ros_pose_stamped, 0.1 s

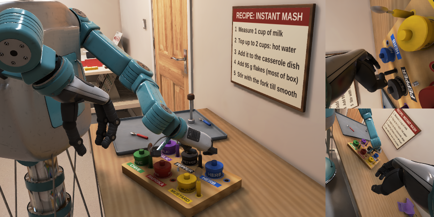R 378 -349 302, 0 1 -100, 50 87 0, 28, tips 15 26 125, 24 68 125, 6 69 125. L 519 75 88, -4 69 -72, -100 0 5, 8, tips 18 -31 107, 18 -64 108, 6 -43 73. Base. Camera 632 -823 530, -23 92 -31, 97 23 -5
right_pose: {position: {x: 0.3778, y: -0.3489, z: 0.3021}, orientation: {x: -0.257, y: -0.966, z: -0.003, w: 0.001}}
right_gripper: {position: 0.0277}
right_thumb: {thumb_x: 0.0151, thumb_y: 0.0255, thumb_z: 0.1246}
right_index: {index_x: 0.0243, index_y: 0.0677, index_z: 0.1249}
right_middle: {middle_x: 0.0059, middle_y: 0.0688, middle_z: 0.1252}
left_pose: {position: {x: 0.5189, y: 0.0751, z: 0.0882}, orientation: {x: -0.648, y: 0.664, z: 0.280, w: 0.246}}
left_gripper: {position: 0.0078}
left_thumb: {thumb_x: 0.0177, thumb_y: -0.0305, thumb_z: 0.1065}
left_index: {index_x: 0.0176, index_y: -0.0635, index_z: 0.1083}
left_middle: {middle_x: 0.0064, middle_y: -0.0431, middle_z: 0.0733}
base: {forward: 0.0000, left: 0.0000, turn_left: 0.000}

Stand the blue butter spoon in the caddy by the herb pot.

right_pose: {position: {x: 0.3780, y: -0.3485, z: 0.3020}, orientation: {x: -0.257, y: -0.966, z: -0.003, w: 0.001}}
right_thumb: {thumb_x: 0.0149, thumb_y: 0.0254, thumb_z: 0.1246}
left_pose: {position: {x: 0.5195, y: 0.0809, z: 0.1301}, orientation: {x: -0.678, y: 0.686, z: 0.197, w: 0.177}}
left_gripper: {position: 0.0083}
left_thumb: {thumb_x: 0.0176, thumb_y: -0.0306, thumb_z: 0.1065}
left_index: {index_x: 0.0173, index_y: -0.0633, index_z: 0.1082}
left_middle: {middle_x: 0.0063, middle_y: -0.0434, middle_z: 0.0742}
